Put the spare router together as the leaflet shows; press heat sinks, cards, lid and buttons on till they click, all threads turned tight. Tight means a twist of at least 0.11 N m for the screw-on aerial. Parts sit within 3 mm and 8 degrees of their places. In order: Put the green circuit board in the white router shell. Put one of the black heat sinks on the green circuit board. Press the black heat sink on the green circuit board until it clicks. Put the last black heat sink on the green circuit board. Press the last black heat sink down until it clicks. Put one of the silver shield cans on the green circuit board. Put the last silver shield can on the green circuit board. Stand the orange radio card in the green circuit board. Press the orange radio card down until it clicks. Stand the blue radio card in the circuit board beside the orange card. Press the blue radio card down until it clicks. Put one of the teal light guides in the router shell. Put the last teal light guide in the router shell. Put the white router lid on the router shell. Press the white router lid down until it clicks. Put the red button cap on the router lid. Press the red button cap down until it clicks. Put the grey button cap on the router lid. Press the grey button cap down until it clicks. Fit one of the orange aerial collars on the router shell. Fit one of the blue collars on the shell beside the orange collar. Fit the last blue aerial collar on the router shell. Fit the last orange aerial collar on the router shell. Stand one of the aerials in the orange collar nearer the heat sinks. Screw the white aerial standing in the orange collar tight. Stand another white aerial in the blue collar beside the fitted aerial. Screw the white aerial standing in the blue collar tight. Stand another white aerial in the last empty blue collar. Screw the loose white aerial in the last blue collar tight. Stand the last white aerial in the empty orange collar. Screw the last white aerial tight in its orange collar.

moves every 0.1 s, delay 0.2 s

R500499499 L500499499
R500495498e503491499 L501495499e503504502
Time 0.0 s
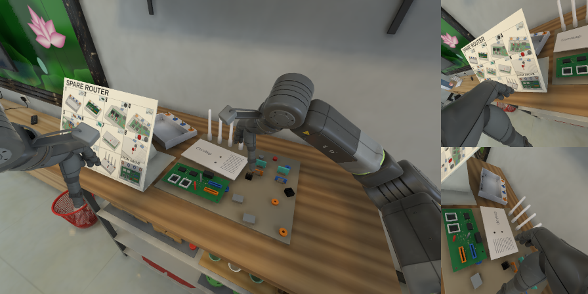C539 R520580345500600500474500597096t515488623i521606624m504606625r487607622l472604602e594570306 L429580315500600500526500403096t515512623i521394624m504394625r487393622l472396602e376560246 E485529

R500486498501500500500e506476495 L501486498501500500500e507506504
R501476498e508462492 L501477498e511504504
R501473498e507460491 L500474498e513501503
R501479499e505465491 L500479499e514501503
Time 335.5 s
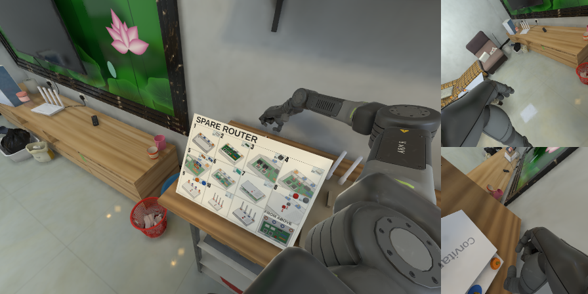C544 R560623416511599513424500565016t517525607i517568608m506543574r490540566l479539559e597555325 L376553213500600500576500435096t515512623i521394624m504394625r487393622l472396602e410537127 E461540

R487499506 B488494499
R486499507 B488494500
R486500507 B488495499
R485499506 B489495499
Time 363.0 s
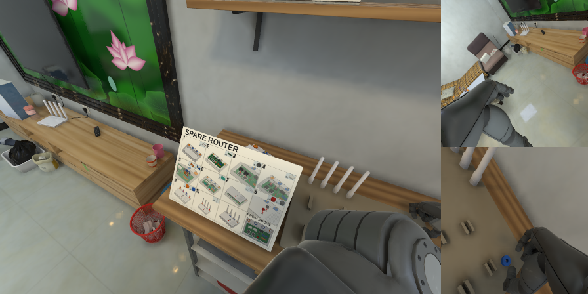C542 R675656323517599498510501600019t517523606i517571608m507543574r490540566l478539560e608600252 L373554217500600500576500435096t515512623i521394624m504394625r487393622l472396602e408534131 E461540

hold
R499501501
hold
hold
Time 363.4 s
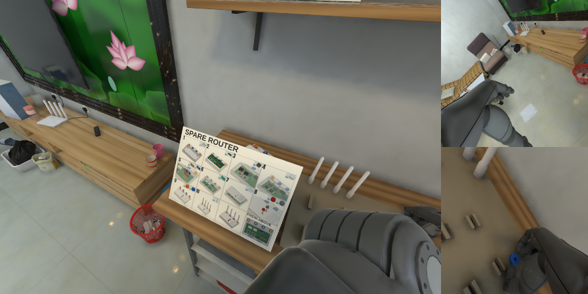C542 R675659324517599498509500600019t517523606i517571607m507543574r490540566l478539560e607601254 L373554217500600500576500435096t515512623i521394624m504394625r487393622l472396602e408534131 E461540

Rt500505500i500495500
hold
hold
R499499500i500496500
Rt500501500i500496500
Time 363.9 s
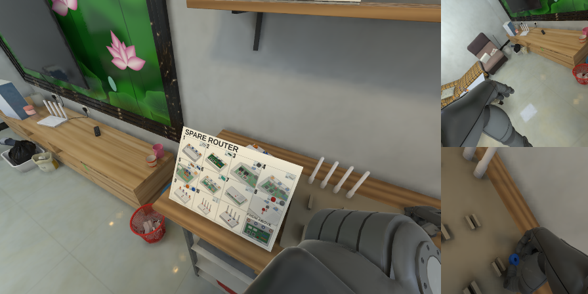C542 R675659324517599498510500600012t517528606i517566607m507543574r490540566l478539560e607601254 L373554217500600500576500435096t515512623i521394624m504394625r487393622l472396602e408534131 E461540

Rt500502500i500496500
Rt500503500i500496500
Rt500504500i500496500
Rt500500499i500499499
Rt501502498i501497498m500500498r500500498l501500498
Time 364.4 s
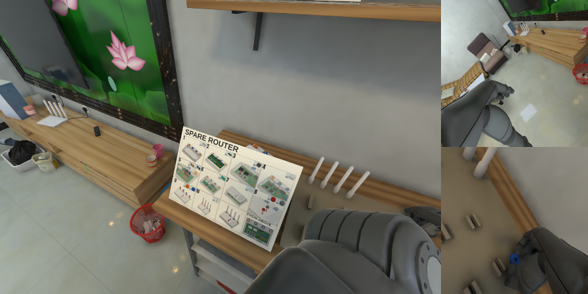C542 R675659323517599498510500600008t517530607i518562608m507543574r490540566l478539560e607601254 L373554217500600500576500435096t515512623i521394624m504394625r487393622l472396602e408534131 E461540

Rt501505497i501495497m500500497r500500497
Rm500500497l501500497
Rt500505498i501493498m500500497r500500497
Rm500500497r500500497l500500498
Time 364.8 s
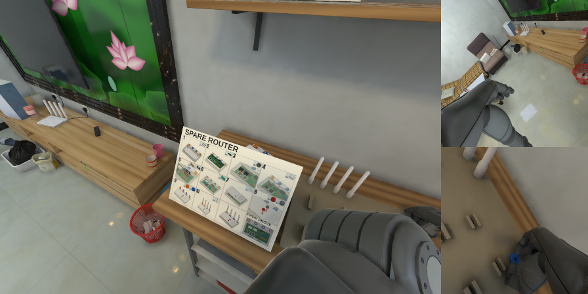C542 R675659323517599498510500600007t518531606i518562607m507544571r490540563l479540557e607601254 L373554217500600500576500435096t515512623i521394624m504394625r487393622l472396602e408534131 E461540

Rm500500497r500500497l500500498
Rm500500497r500500497l500500498
hold
Rm500500497r500501497l500501498
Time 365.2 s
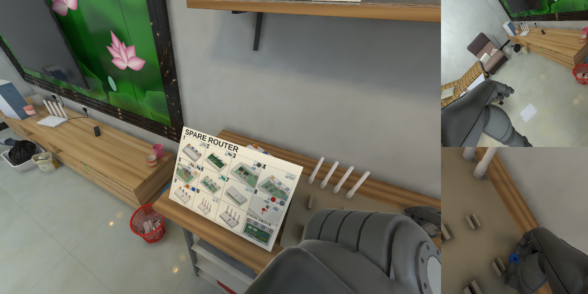C542 R675659323517599498510500600007t518531606i518562608m507544567r490540560l479540554e607601254 L373554217500600500576500435096t515512623i521394624m504394625r487393622l472396602e408534131 E461540

R499495500
R498488501
R495472501m500501498r500501499l500501498
R488461502500498499500
R469466504500494499500
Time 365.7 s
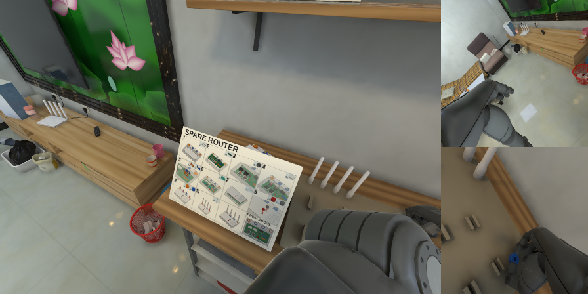C542 R674655323517599498510500600007t518531606i518562608m507544564r490541557l478541552e607600252 L373554217500600500576500435096t515512623i521394624m504394625r487393622l472396602e408534131 E461540

R449480506500490500500i501493496r499501499e486511477
R437492508500488501500e478522481
R435497509500487501500e477521483
R433500509499487500500e480515483
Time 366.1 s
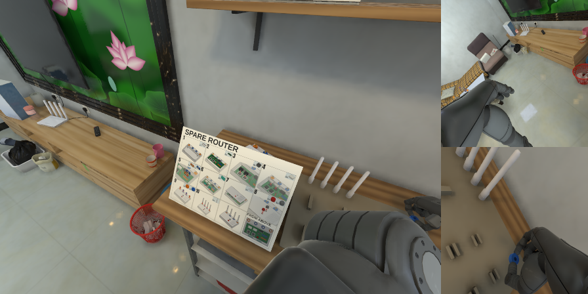C542 R661645325518598500501500600007t518531606i518562608m507545563r490542557l478541551e603602243 L373554217500600500576500435096t515512623i521394624m504394625r487393622l472396602e408534131 E461540

R434500509500487500500e483511484
R434500509500487501500e484510487
R434500509500486501500e486509490
R435500510500486501500e487509493
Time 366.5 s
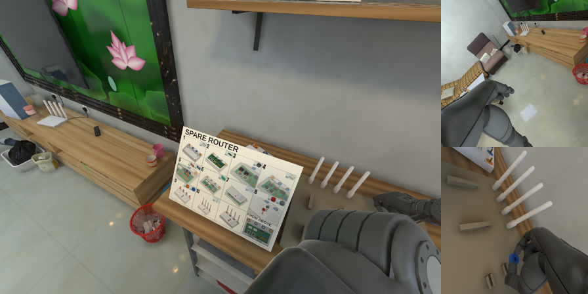C542 R632645329518598503481500598007t518531606i518562608m507545563r490542556l478541551e596608237 L373554217500600500576500435096t515512623i521394624m504394625r487393622l472396602e408534131 E461540

R436500512500487501500
R441499524500487501500
R448500536500487501500
R456500548500487501500
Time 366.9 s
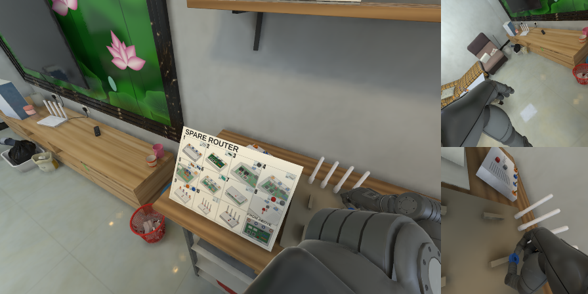C542 R608645334517598506464500593007t518531606i518562608m507545563r490542556l478541551e593611237 L373554217500600500576500435096t515512623i521394624m504394625r487393622l472396602e408534131 E461540

R462500553500487500500
R464499556500487500500e510506555
R464499556500488500500
R464499556500488501500
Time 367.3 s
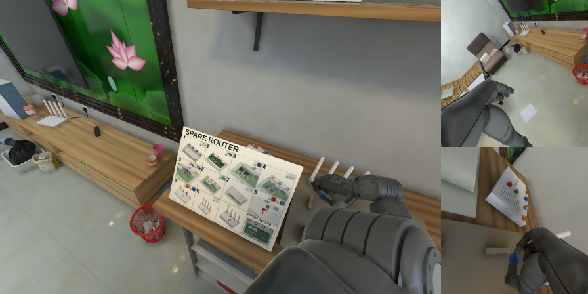C542 R592645353515598509448500585007t518531606i518562608m507545563r490542556l478541551e597614255 L373554217500600500576500435096t515512623i521394624m504394625r487393622l472396602e408534131 E461540

R464499556500488500500
R465499555500488500500
R467499556501488500500
R473499559501489501500
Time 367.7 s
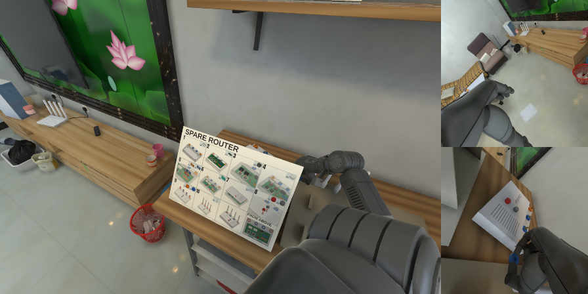C542 R579645372514598510436501577007t518531606i518562608m507545563r490542556l478541551e598612279 L373554217500600500576500435096t515512623i521394624m504394625r487393622l472396602e409534130 E461540

R479499560501490501500t499504498r500501499
R487503548501493500500
R493507531501496500500
R497507514
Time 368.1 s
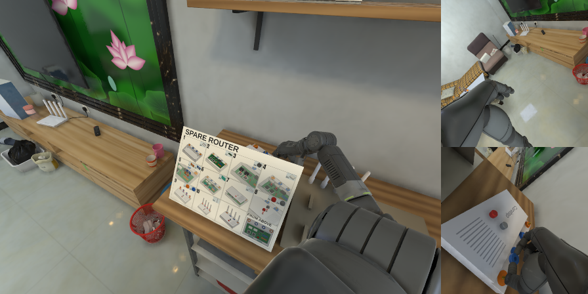C542 R569645394512599512426500567007t518531606i518562608m507545563r490542556l478542551e594607301 L373554217500600500576500435096t515512623i521394624m504394625r487393622l472396602e409534130 E461540

hold
hold
R499500500
hold
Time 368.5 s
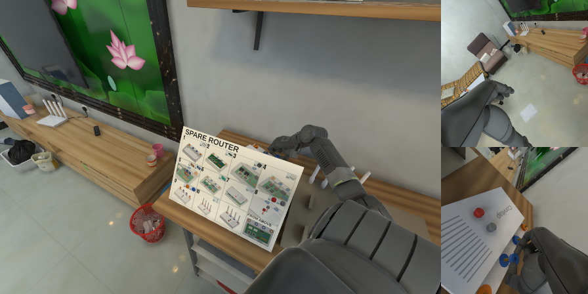C542 R568647399511598513424500565007t518531606i518562608m507545563r490543556l478542551e593606304 L373554217500600500576500435096t515512623i521394624m504394625r487393622l472396602e409534130 E461540

hold
hold
R498500500
hold
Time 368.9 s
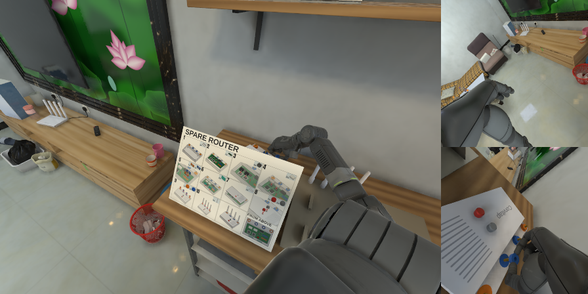C542 R568647399511598513424500565007t518531606i518562608m507545563r490543556l478542551e593606304 L373554217500600500576500435096t515512623i521394624m504394625r487393622l472396602e409534130 E461540

hold
hold
R499501501
R499502500499499500500
R499504500
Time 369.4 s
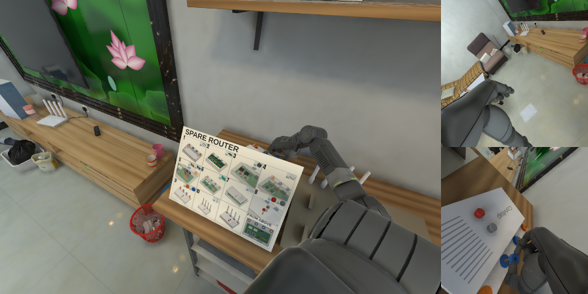C542 R568648399511598513424500565007t518531606i518562608m507545563r490543556l478542551e593606304 L373554217500600500576500435096t515512623i521394624m504394625r487393622l472396602e409534130 E461540

R499505500
R499505500
R499505500
R499505500
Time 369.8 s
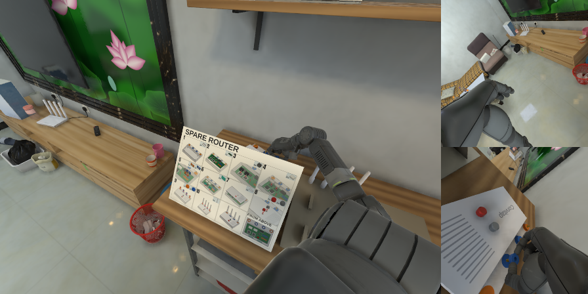C542 R568649399511599513424500565007t518531606i518562608m507545563r490543556l478542551e592607304 L373554217500600500576500435096t515512623i521394624m504394625r487393622l472396602e409534130 E461540

R499506501
R499506501
R499506501
R499505500
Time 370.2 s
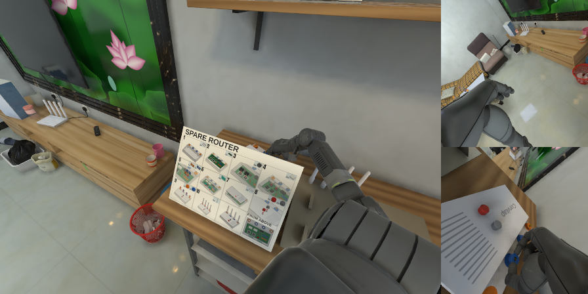C542 R568652399511599513424500565007t518531606i518562608m507545563r490543556l478542551e591607304 L373554217500600500576500435096t515512623i521394624m504394625r487393622l472396602e409534130 E461540

R500505500
R500505500
hold
R499500501
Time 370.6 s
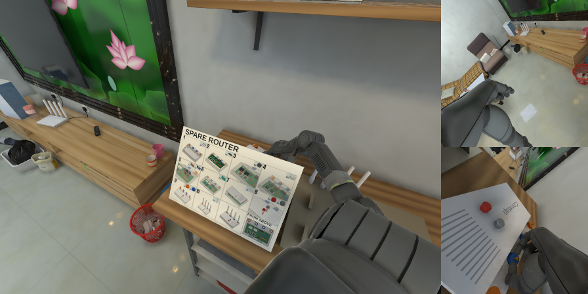C542 R568654399511599513424500565007t518531606i518562607m507545563r490543556l478542551e591608304 L373554217500600500576500435096t515512623i521394624m504394625r487393622l472396602e409534130 E461540

hold
hold
hold
hold
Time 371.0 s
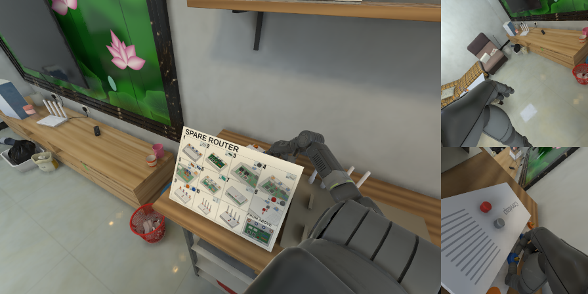C542 R568654399511599513424500565008t518531606i518562607m507545563r490543556l478542551e591608304 L373554217500600500576500435096t515512623i521394624m504394625r487393622l472396602e409534130 E461540

hold
Rt499504498
R499500500t500502499i501496498
Rt500499500i500500501
Ri500501500
Rt500498500i500502500
Rt500498500i500503500
Rt500496500i500504500
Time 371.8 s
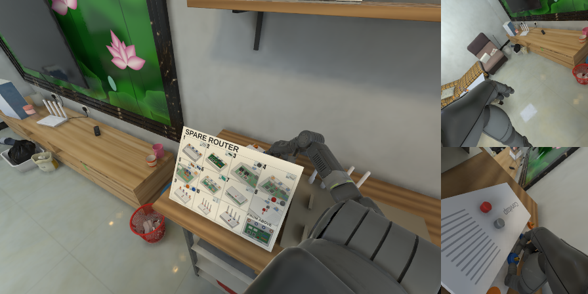C542 R568654399511599513424500565010t518529606i518563607m507545563r490543556l478542551e591608304 L373554217500600500576500435096t515512623i521394624m504394625r487393622l472396602e409534130 E461540

Rt500496500i499505500
hold
Ri499503500
Ri499502500
R500496500
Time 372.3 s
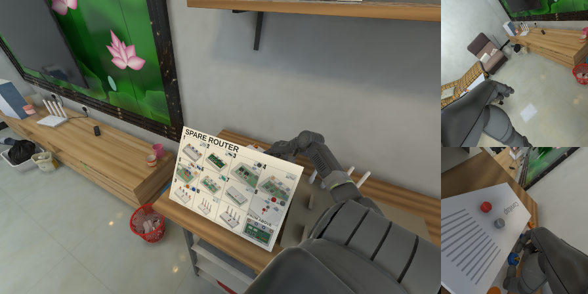C542 R568654399511599513424500565017t518525606i517568607m507545563r490543556l478542551e591608304 L373554217500600500576500435096t515512623i521394624m504394625r487393622l472396602e409534130 E461540

R500490500
R500476499i500500501m500499503r500499502l500499501
R500462497t499501500i500499501m500500506r500497503l501497503
R506462484500503500500i500499500m500499507r500498506l501498505
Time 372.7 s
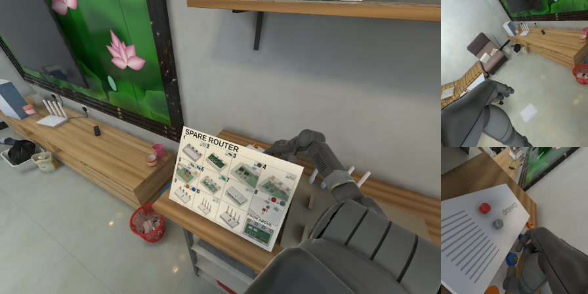C542 R568648399511599513424500565017t518525607i517570608m507544565r490542557l478541551e592607303 L373554217500600500576500435096t515512623i521394624m504394625r487393622l472396602e409534130 E461540

R514473465500506500500m500500506r500499504
R521488448500509500500m500500505
R525497441500510500500r500500502l500500502
R526502439499511500500r500500502
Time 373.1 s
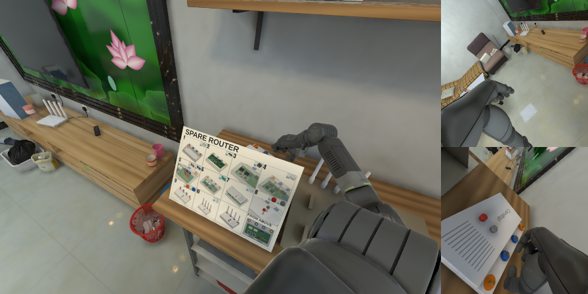C542 R573639387512598513428500570016t517526607i517569608m507544572r490540561l479539556e598607293 L373554217500600500576500435096t515512623i521394624m504394625r487393622l472396602e409534130 E461540

R525504440499511499500r500500502l500500502
R525504440499511499500m499500501r500500502
R526505440499511500500r500500502l501500502
R526504440499511500500r500500502
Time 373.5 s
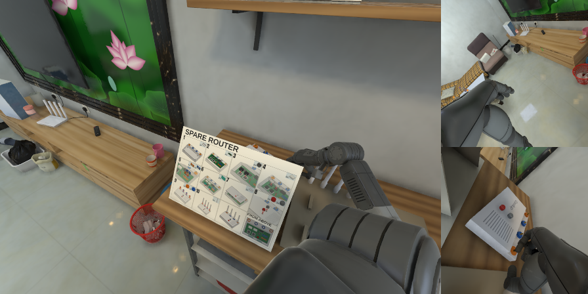C542 R585640361514598511441500581015t517526606i517569607m506544574r490540564l478539558e600612268 L373554217500600500576500435096t515512623i521394624m504394625r487393622l472396602e409534130 E461540

R525504440499511500500e484501436
R525504441500510500500e480498438
R525504441500510500500e476495439
R528504441499511500500
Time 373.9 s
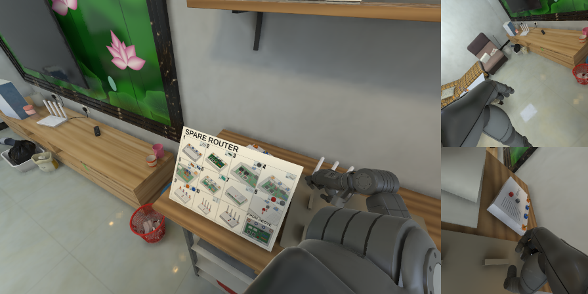C542 R595641338515598509453499588015t517526606i517569608m506544574r490540566l479539559e594613243 L373554217500600500576500435096t515512623i521394624m504394625r487393622l472396602e409534131 E461540

R530504444499511500500
R534504446499511500500e479481452
R537505448499512500500e489465451
R539505449499512500500e500447452
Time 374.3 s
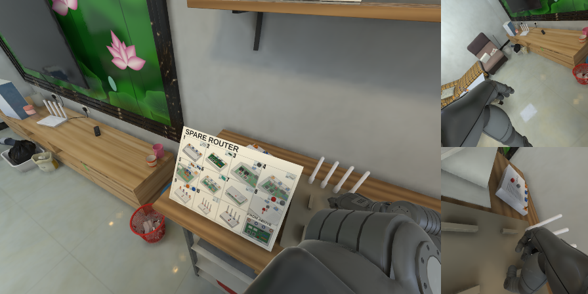C542 R607643315516599506467500594015t517526606i517569608m506544574r490540566l479539559e585608222 L373554217500600500576500435096t515512623i521394624m504394625r487393622l472396602e409534131 E461540

R540505449500512500500e502440456
R540504449500512500500e493457467
R539503449500513499500e483479477
R539503449500512499500e479493483
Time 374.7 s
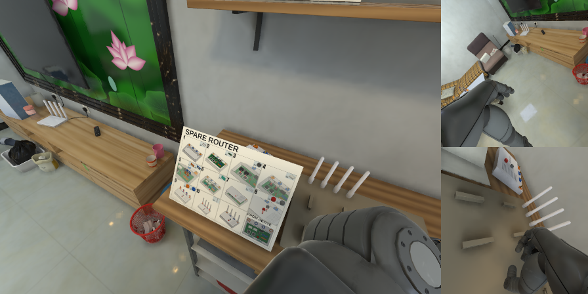C542 R621644297517599504481500598015t517526606i517569608m506544574r490540566l479539559e584588206 L373554217500600500576500435096t515512623i521394624m504394625r487393622l472396602e408534131 E461540

R539504449499512500500e482498488
R539504449499512500500e485503493
R539505450500512500500e488505496
R534504456500511500500
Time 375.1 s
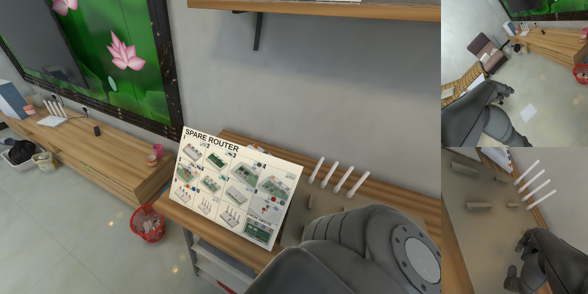C542 R639646274517598500500500600015t517526606i517569608m506544574r490540566l479539559e577587201 L373554217500600500576500435096t515512623i521394624m504394625r487393622l472396602e408534131 E461540

R526503467500508500500e497503500
R515501481499505500500e497505501
R506501493
hold
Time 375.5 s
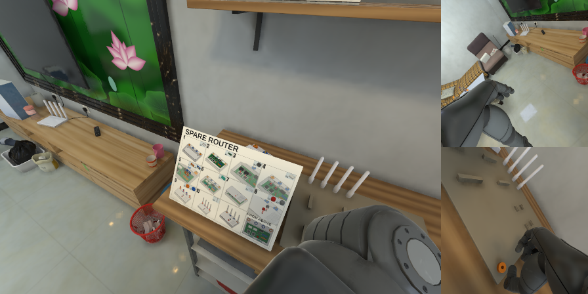C542 R648647262517599499509499600015t517526606i517569608m506544574r490540566l479539559e575589200 L373554218500600500576500435096t515512623i521394624m504394625r487393622l472396602e408534132 E461540

hold
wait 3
R501499502
hold
hold
